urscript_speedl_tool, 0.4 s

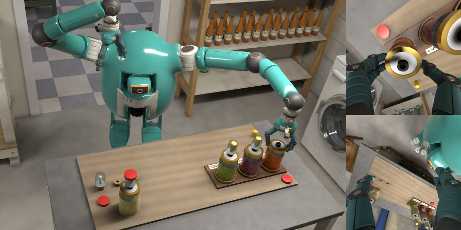R -165 862 1392, 0 100 0, 56 0 83, 126, tips 0 -75 146, 12 74 147, -12 74 147. L 566 1106 1225, 0 100 0, -98 0 21, 65, tips 0 42 145, 12 -40 146, -12 -40 146. Base. Camera 1259, 7 63 78, 99 -10 0

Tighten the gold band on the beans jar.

speedl(in_tool([0.000, 0.001, -0.001, 0.00, 0.00, -0.12]), a=5) # right
rq_move(0) # right
set_thumb([0.000, 0.000, 0.000]) # right
set_index([0.000, 0.000, 0.000]) # right
set_middle([0.000, 0.000, 0.000]) # right
speedl(in_tool([0.000, 0.000, 0.000, 0.00, 0.00, 0.00]), a=5) # left
rq_move(154) # left
set_thumb([0.000, 0.000, 0.000]) # left
set_index([0.000, 0.000, 0.000]) # left
set_middle([0.000, 0.000, 0.000]) # left
set_base([0.000, 0.000, 0.000])
